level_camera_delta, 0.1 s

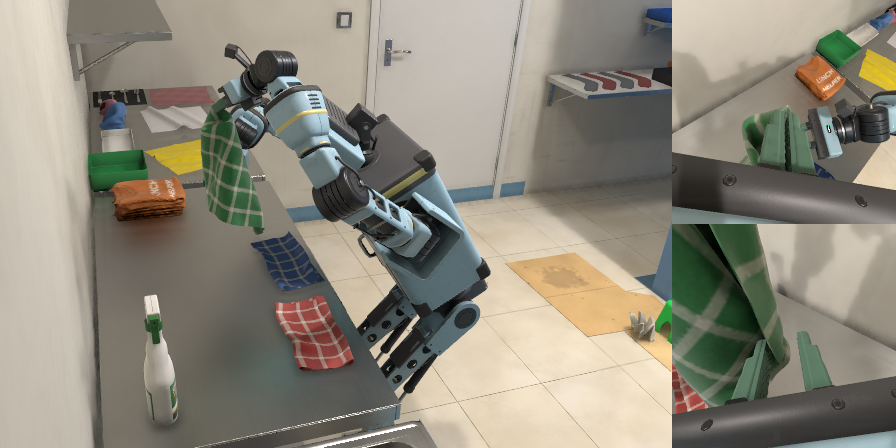R -293 713 1582, -25 30 -92, -97 -2 25, 27. L -259 494 1527, -69 59 43, 53 0 85, 2. Base. Camera 1887, 2 46 89, 100 -3 0

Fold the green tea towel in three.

R499502496500500500500 L500500500500500500498 B500500500
